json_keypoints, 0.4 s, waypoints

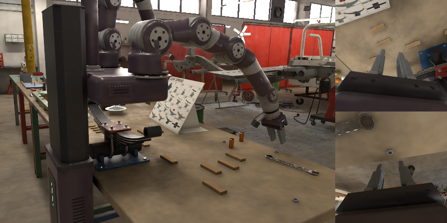R 686 -185 64, 44 1 -90, -3 100 0, 38. L 337 296 265, -1 0 -100, -55 -84 0, 32. Base. Camera -349 -968 425, 51 84 -20, 86 -52 2
{"right": {"points": [633.6, -186.1, 171.6, 687.1, -213.6, 63.8, 685.6, -155.8, 63.8]}, "left": {"points": [338.3, 295.8, 385.0, 323.0, 274.3, 265.1, 351.3, 317.6, 264.9]}, "base": [0.0, 0.0, 0.000]}

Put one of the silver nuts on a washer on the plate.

{"right": {"points": [632.5, -189.4, 126.4, 687.3, -209.3, 18.4, 681.4, -157.7, 18.4]}, "left": {"points": [338.8, 295.7, 384.8, 323.5, 274.2, 264.9, 351.7, 317.6, 264.7]}, "base": [0.2, 0.1, 0.000]}
